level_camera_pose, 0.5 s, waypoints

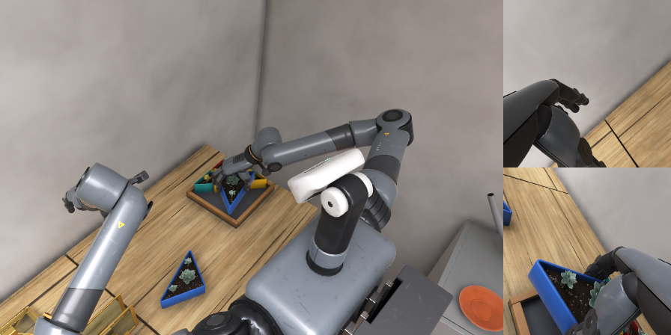R -3 1006 908, 0 100 0, -100 0 4, 74, tips 17 2 124, 27 88 125, 6 97 124, -13 42 56. L -307 767 588, 1 100 0, 73 -1 -68, 96, tips 17 13 122, 29 -106 123, 6 -107 125, -18 -107 121. Base. Camera 1117, 4 71 70, 100 -6 0
R499752477500600500400500504074t500500500i500500500m500500500r500500500 L423692397501600500573499432096t500500500i500500500m500500500r500500500 B500500500

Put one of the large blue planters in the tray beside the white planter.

R509752484500600500403500524059t502534496i499485499m500483499 L423692397500600500573499432096
